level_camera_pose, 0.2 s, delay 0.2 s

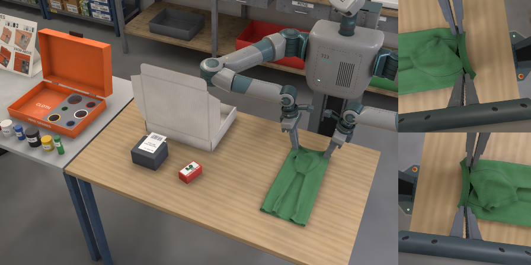R 380 1357 1437, 22 97 -11, -45 0 -89, 6. L 503 1358 1375, -22 97 11, 45 0 89, 5. Base. Camera 2183, -2 66 75, 100 3 0
R595839609522597489455500411006 L626839594478597511545500589005 B500500500

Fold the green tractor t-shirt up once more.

R594827606521597488455499411007 L624827591478597510545501589000
